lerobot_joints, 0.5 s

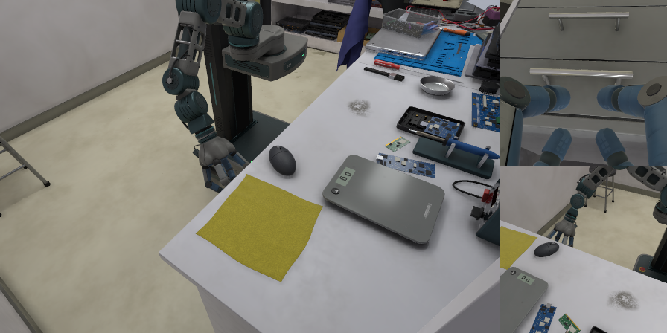R joints 88 -7 57 92 -36 11 -109, 339 -596 622, 61 -13 -78, 62 70 36, 42, tips 0 -30 157, 31 0 157, 0 30 157, -30 0 157. Torso joints 418. Camera 741 -1018 1266, -45 56 -70, 81 59 -4
{"j1.pos": 87.5, "j2.pos": -7.3, "j3.pos": 57.0, "j4.pos": 92.5, "j5.pos": -36.1, "j6.pos": 11.2, "j7.pos": -109.0, "grip.pos": 26, "thumb_x.pos": 0.0, "thumb_y.pos": -30.3, "thumb_z.pos": 157.5, "index_x.pos": 30.5, "index_y.pos": 0.0, "index_z.pos": 157.1, "middle_x.pos": 0.0, "middle_y.pos": 30.4, "middle_z.pos": 157.4, "ring_x.pos": -30.4, "ring_y.pos": 0.0, "ring_z.pos": 157.4, "t1.pos": 418.1}

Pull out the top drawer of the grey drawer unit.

{"j1.pos": 84.3, "j2.pos": -6.6, "j3.pos": 66.7, "j4.pos": 82.5, "j5.pos": -35.1, "j6.pos": 10.1, "j7.pos": -107.2, "grip.pos": 26, "thumb_x.pos": 0.0, "thumb_y.pos": -30.2, "thumb_z.pos": 157.5, "index_x.pos": 30.3, "index_y.pos": 0.0, "index_z.pos": 156.7, "middle_x.pos": 0.0, "middle_y.pos": 29.7, "middle_z.pos": 157.2, "ring_x.pos": -29.8, "ring_y.pos": 0.0, "ring_z.pos": 157.2, "t1.pos": 418.0}
